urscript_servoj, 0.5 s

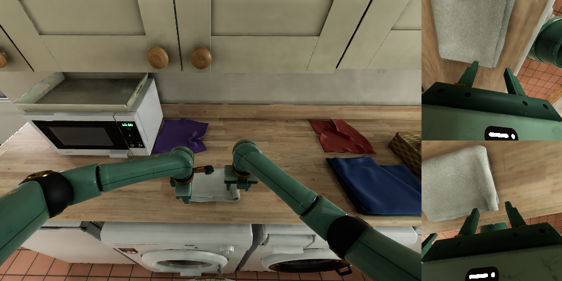R joints 33 14 -48 87 70 -118 85, 434 -100 987, 7 0 -100, -1 -100 0, 58. L joints 55 23 -85 88 81 -93 5, 418 87 976, 8 -1 -100, -100 0 -8, 58. Torso joints 544. Base. Head 0 46. Camera 99 0 1584, 70 0 -72, 0 -100 0
servoj([0.5767, 0.2444, -0.8380, 1.5102, 1.2180, -2.0607, 1.4918]) # right
rq_move(121) # right
servoj([0.9555, 0.3983, -1.4848, 1.5334, 1.4066, -1.6205, 0.0869]) # left
rq_move(121) # left
set_torso([0.544])
set_base([0.000, 0.000, 0.0000])
set_head([0.0014, 0.7993])

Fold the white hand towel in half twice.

servoj([0.5790, 0.2434, -0.8362, 1.5182, 1.2285, -2.0767, 1.5038]) # right
rq_move(114) # right
servoj([0.9617, 0.4065, -1.4835, 1.5495, 1.4150, -1.6314, 0.0964]) # left
rq_move(114) # left
